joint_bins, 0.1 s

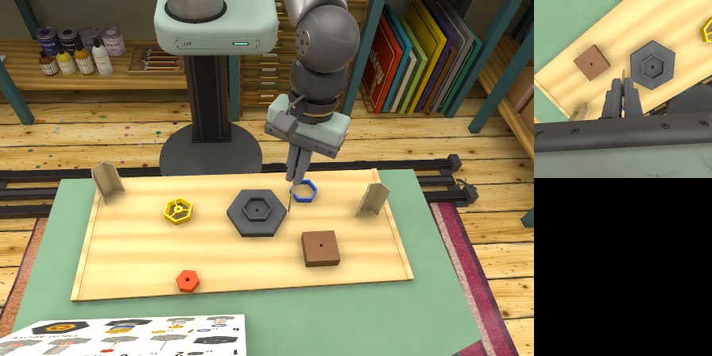R joints -23 43 -6 76 -4 54 51, 658 186 927, 15 -8 -99, -50 -87 0, 3. Torso joints 491. Camera 1034 85 1401, -61 9 -78, 8 100 5

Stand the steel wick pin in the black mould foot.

129 123 125 142 130 120 134 0 128
